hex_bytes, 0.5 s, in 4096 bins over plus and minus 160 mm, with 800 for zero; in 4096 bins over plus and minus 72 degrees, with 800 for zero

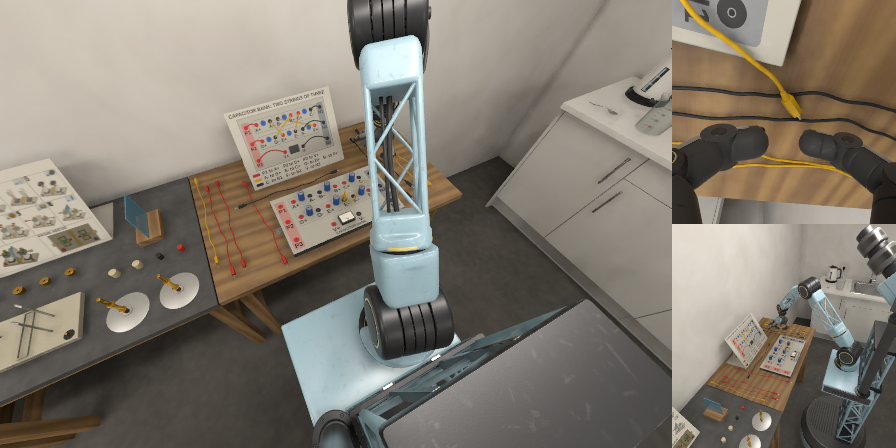R 185 728 860, 10 98 18, -63 -7 77, 24, tips 0 -25 158, 30 125 157, 0 22 160, -30 125 157. Base. Camera 789, 0 83 56, 100 0 0

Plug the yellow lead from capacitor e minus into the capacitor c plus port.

9287CDA8B7F88057D0D89800800800800800800800800800800800800800800800
